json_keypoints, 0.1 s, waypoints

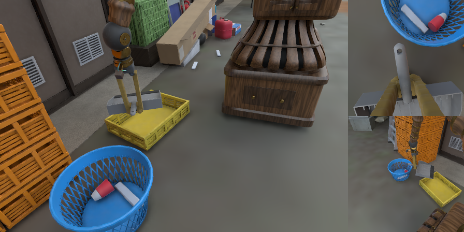R 778 -523 335, -10 -7 -99, 53 -85 0, 17. Camera 1401 -10 824, -73 -38 -57, -41 91 -8
{"arm": {"points": [789.9, -515.3, 453.8, 767.9, -507.4, 334.6, 787.6, -539.2, 334.7]}}

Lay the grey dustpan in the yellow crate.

{"arm": {"points": [755.9, -545.5, 429.2, 732.7, -545.6, 311.1, 741.0, -564.1, 311.2]}}
